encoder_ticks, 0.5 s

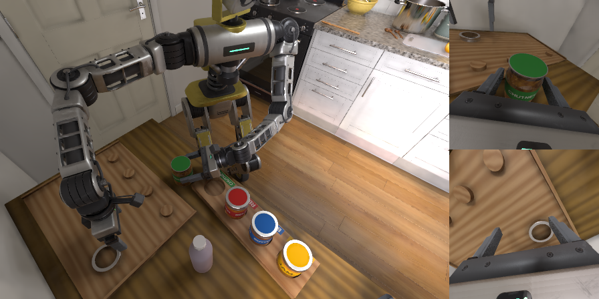R joints 92 71 -104 74 -86 79 -89, 446 -509 83, 0 1 -100, 100 1 0, 98. L joints 34 -9 -64 72 -91 45 -66, 310 -288 61, -23 -94 -26, -97 24 1, 80. Torso joints 342. Base. Camera 752 -356 674, -58 29 -76, 41 91 4
3098,2862,866,2886,1074,2947,1037,98,2436,1951,1321,2867,1017,2559,1296,80,342,0,0,2048

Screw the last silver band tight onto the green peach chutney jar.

3023,2757,890,2633,1117,2918,503,98,2436,1951,1321,2867,1017,2560,1297,61,342,0,0,2048
